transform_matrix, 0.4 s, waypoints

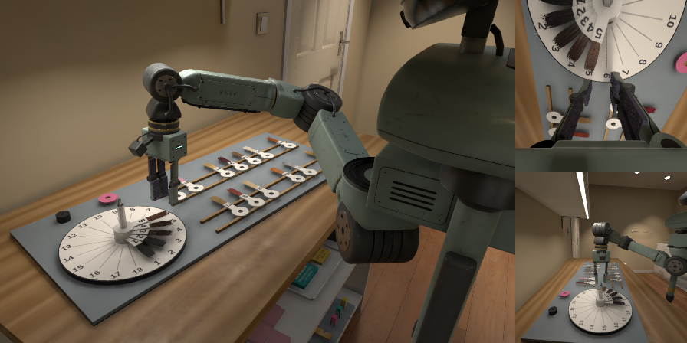R 677 36 81, 0 6 -100, 100 -2 0, 30. Base. Camera 120 564 518, 46 -76 -45, -85 -53 3
matrix: 0.024 1.000 0.000 0.677 0.998 -0.024 0.063 0.036 0.063 -0.002 -0.998 0.081; gripper: 0.030
base: 0.000 0.000 0.000

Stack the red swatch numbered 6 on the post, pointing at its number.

matrix: -0.497 0.867 -0.036 0.691 0.865 0.498 0.052 -0.086 0.063 -0.005 -0.998 0.080
